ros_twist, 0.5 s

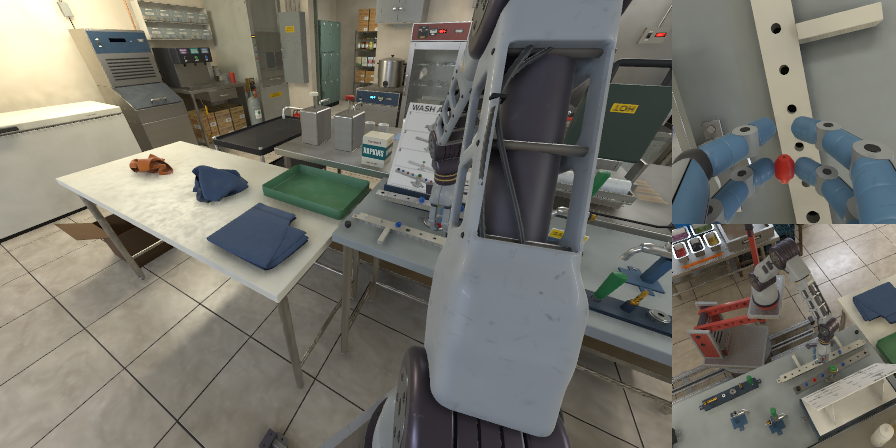R 622 -439 945, -14 -16 -98, -33 94 -11, 11, tips 18 -14 147, 18 14 147, -18 15 147, -18 -15 147. Base. Head -31 37. Camera 289 145 1388, 69 -41 -60, -52 -86 0

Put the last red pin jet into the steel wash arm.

twist: {linear: {x: 0.020, y: -0.002, z: 0.014}, angular: {x: -0.12, y: 0.15, z: 0.18}}
gripper: {position: 0.012}
thumb: {thumb_x: 0.000, thumb_y: 0.000, thumb_z: 0.000}
index: {index_x: 0.000, index_y: 0.000, index_z: 0.000}
middle: {middle_x: 0.000, middle_y: -0.002, middle_z: 0.000}
ring: {ring_x: 0.000, ring_y: 0.002, ring_z: -0.001}
cmd_vel: {linear: {x: 0.000, y: 0.000}, angular: {z: 0.000}}
head: {pan: 0.00, tilt: 0.00}
